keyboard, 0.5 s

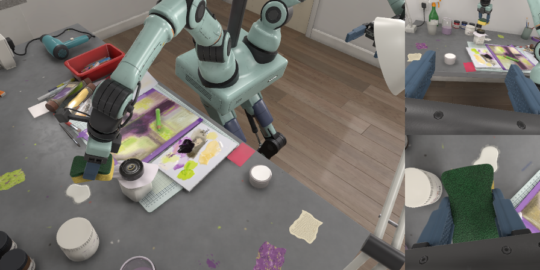R -279 612 484, -42 91 -4, -10 0 100, 51. L 480 503 852, -84 7 -54, -54 0 84, 94. Camera 778, -1 72 69, 100 1 0

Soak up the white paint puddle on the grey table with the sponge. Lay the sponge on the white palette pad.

R> a67 f72 w18 e4 x1
